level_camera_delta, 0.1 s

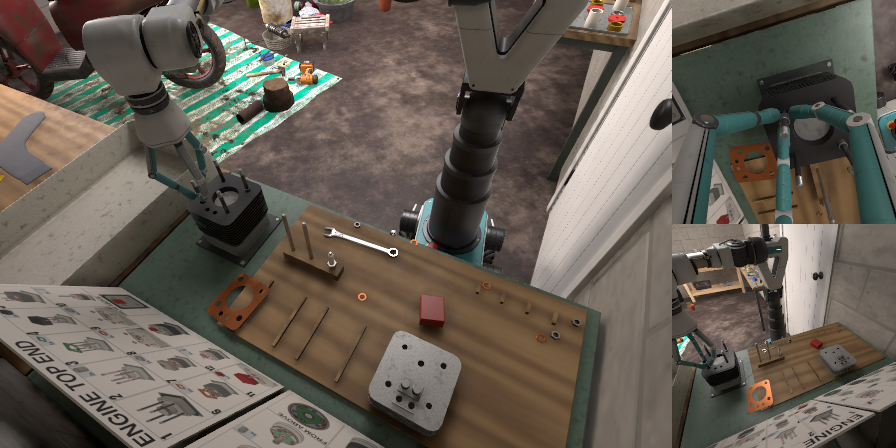R -312 517 509, 0 100 0, 96 0 27, 12, tips 0 -12 199, 13 5 200, -11 6 199. Base. Camera 662, -6 78 62, 100 7 0

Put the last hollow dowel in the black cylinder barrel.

R499499500500500500501t500500500i500500500m500500500 B500500500
